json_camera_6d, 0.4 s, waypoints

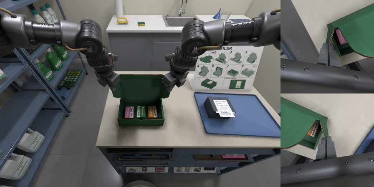R 149 -22 617, -6 53 85, 82 -46 35, 2. L -138 -25 621, 6 53 85, 80 48 -36, 2. Base. Head 0 48. Camera 1523, 0 -67 -74
{"right": {"position": [0.149, -0.022, 0.617], "rotation": [-0.575, -0.712, 0.403, 0.816, -0.462, 0.348], "gripper": 0.002}, "left": {"position": [-0.138, -0.025, 0.621], "rotation": [0.594, -0.700, 0.396, 0.802, 0.477, -0.359], "gripper": 0.002}, "base": [0.000, 0.000, 0.000], "head": [-0.001, 0.839]}

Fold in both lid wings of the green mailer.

{"right": {"position": [0.131, -0.008, 0.610], "rotation": [-0.261, -0.855, 0.448, 0.965, -0.219, 0.146], "gripper": 0.000}, "left": {"position": [-0.122, -0.010, 0.614], "rotation": [0.285, -0.849, 0.445, 0.958, 0.237, -0.162], "gripper": 0.000}, "base": [0.000, 0.000, 0.000], "head": [-0.001, 0.838]}
